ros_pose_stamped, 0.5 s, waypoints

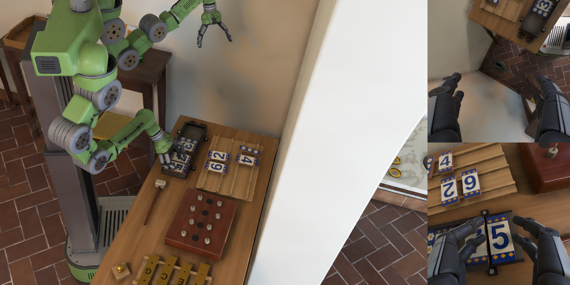R 354 -76 864, 54 -22 -81, -52 -85 -11, 48, tips 18 -32 146, 18 32 147, -18 32 146, -18 -32 147. L 547 426 1162, 19 -17 -97, -98 -9 -18, 126, tips 18 74 147, 18 -74 147, -18 -74 147, -18 74 147. Base. Camera 268 -1269 2209, 14 69 -71, 99 -11 8
right_pose: {position: {x: 0.3544, y: -0.0757, z: 0.8639}, orientation: {x: 0.912, y: -0.276, z: 0.303, w: 0.029}}
right_gripper: {position: 0.0481}
right_thumb: {thumb_x: 0.0184, thumb_y: -0.0320, thumb_z: 0.1464}
right_index: {index_x: 0.0184, index_y: 0.0321, index_z: 0.1468}
right_middle: {middle_x: -0.0184, middle_y: 0.0323, middle_z: 0.1463}
right_ring: {ring_x: -0.0184, ring_y: -0.0324, ring_z: 0.1467}
left_pose: {position: {x: 0.5472, y: 0.4263, z: 1.1619}, orientation: {x: -0.726, y: 0.676, z: -0.128, w: 0.001}}
left_gripper: {position: 0.1261}
left_thumb: {thumb_x: 0.0184, thumb_y: 0.0740, thumb_z: 0.1466}
left_index: {index_x: 0.0184, index_y: -0.0741, index_z: 0.1465}
left_middle: {middle_x: -0.0184, middle_y: -0.0741, middle_z: 0.1465}
left_ring: {ring_x: -0.0184, ring_y: 0.0741, ring_z: 0.1465}
base: {forward: 0.0000, left: 0.0000, turn_left: 0.000}

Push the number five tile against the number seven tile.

right_pose: {position: {x: 0.3558, y: -0.0778, z: 0.8637}, orientation: {x: 0.921, y: -0.206, z: 0.330, w: 0.005}}
right_gripper: {position: 0.0483}
right_thumb: {thumb_x: 0.0184, thumb_y: -0.0322, thumb_z: 0.1464}
right_index: {index_x: 0.0184, index_y: 0.0322, index_z: 0.1461}
right_middle: {middle_x: -0.0184, middle_y: 0.0326, middle_z: 0.1464}
right_ring: {ring_x: -0.0184, ring_y: -0.0325, ring_z: 0.1459}
left_pose: {position: {x: 0.5472, y: 0.4259, z: 1.1620}, orientation: {x: -0.726, y: 0.676, z: -0.128, w: 0.002}}
base: {forward: -0.0001, left: -0.0001, turn_left: 0.000}
